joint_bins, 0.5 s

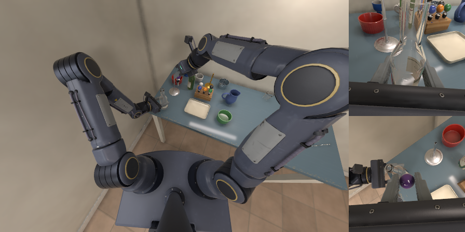R joints -38 27 -20 91 17 44 149, 518 15 287, 30 49 -82, 66 -72 -19, 27. L joints 8 48 -8 121 121 53 -1, 509 101 77, 65 -66 -37, -71 -70 0, 51. Torso joints 509. Base. Camera 39 5 706, 49 3 -87, 6 -100 0

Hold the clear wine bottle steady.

97 130 126 140 121 114 158 52 128 128 128 128 128 128 128 97 128 128 128 128
